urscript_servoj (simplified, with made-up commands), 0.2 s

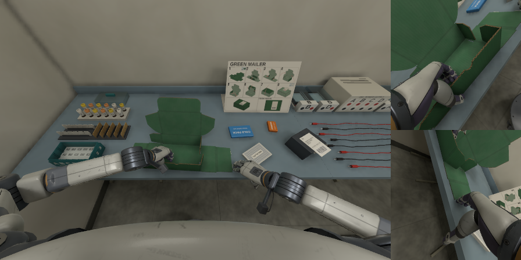R joints -15 65 -31 133 18 -41 17, 339 -226 10, 16 -10 -98, 72 69 5, 96, tips 15 -12 123, 19 102 125, 3 106 125, -13 107 122, -27 102 104. L joints 36 55 -74 125 27 -56 53, 401 136 18, -9 -6 -99, -91 42 5, 42, tips 16 -17 125, 21 -73 125, 4 -76 123, -12 -77 121, -27 -77 109. Torso joints 732. Base. Head 0 52. Camera 122 -1 637, 62 0 -79, 0 -100 0
right: servoj([-0.2635, 1.1297, -0.5347, 2.3271, 0.3092, -0.7239, 0.2943])
right: rq_move(0)
right: set_thumb([0.015, -0.012, 0.123])
right: set_index([0.019, 0.102, 0.125])
right: set_middle([0.003, 0.106, 0.125])
right: set_ring([-0.013, 0.107, 0.122])
right: set_little([-0.027, 0.102, 0.104])
left: servoj([0.6360, 0.9651, -1.2884, 2.1795, 0.4658, -0.9775, 0.9273])
left: rq_move(142)
left: set_thumb([0.016, -0.017, 0.125])
left: set_index([0.021, -0.073, 0.125])
left: set_middle([0.004, -0.076, 0.123])
left: set_ring([-0.012, -0.077, 0.121])
left: set_little([-0.027, -0.077, 0.109])
set_torso([0.732])
set_base([0.000, 0.000, 0.0000])
set_head([-0.0010, 0.9064])

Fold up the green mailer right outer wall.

right: servoj([-0.2323, 1.1074, -0.5525, 2.3349, 0.3259, -0.7627, 0.2794])
right: rq_move(1)
right: set_index([0.021, 0.106, 0.124])
right: set_middle([0.004, 0.106, 0.126])
right: set_ring([-0.013, 0.106, 0.122])
right: set_little([-0.028, 0.104, 0.103])
left: servoj([0.6363, 0.9575, -1.2996, 2.1477, 0.4990, -0.9686, 0.9115])
left: rq_move(130)
left: set_thumb([0.015, -0.017, 0.124])
left: set_index([0.021, -0.082, 0.126])
left: set_middle([0.004, -0.078, 0.125])
left: set_ring([-0.012, -0.076, 0.121])
set_torso([0.731])
set_base([0.000, 0.000, -0.0001])
set_head([-0.0030, 0.9066])
